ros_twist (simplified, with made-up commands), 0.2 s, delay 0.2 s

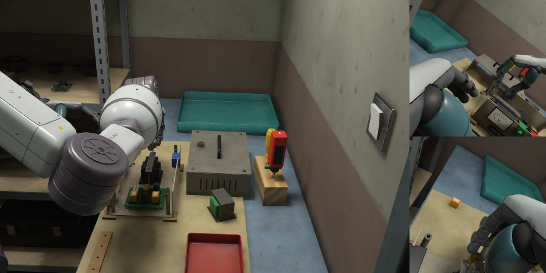R 594 -128 923, 1 0 -100, 73 68 1, 13, tips 21 39 153, 34 72 154, 8 72 154. L 417 44 936, 7 -92 -39, -100 -7 0, 105, tips 21 5 153, 30 -121 155, 6 -121 154. Base. Camera 76 -1203 1549, 50 74 -45, 84 -54 3

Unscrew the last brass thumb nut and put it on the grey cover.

right_twist: {linear: {x: 0.001, y: 0.001, z: 0.009}, angular: {x: 0.00, y: 0.00, z: 0.00}}
right_gripper: {position: 0.000}
right_thumb: {thumb_x: 0.000, thumb_y: 0.000, thumb_z: 0.000}
right_index: {index_x: 0.000, index_y: 0.000, index_z: 0.000}
right_middle: {middle_x: 0.000, middle_y: 0.000, middle_z: 0.000}
left_twist: {linear: {x: 0.000, y: 0.000, z: 0.000}, angular: {x: 0.00, y: 0.00, z: 0.00}}
left_gripper: {position: 0.105}
left_thumb: {thumb_x: 0.000, thumb_y: 0.000, thumb_z: 0.000}
left_index: {index_x: 0.000, index_y: 0.000, index_z: 0.000}
left_middle: {middle_x: 0.000, middle_y: 0.000, middle_z: 0.000}
cmd_vel: {linear: {x: 0.000, y: 0.000}, angular: {z: 0.00}}
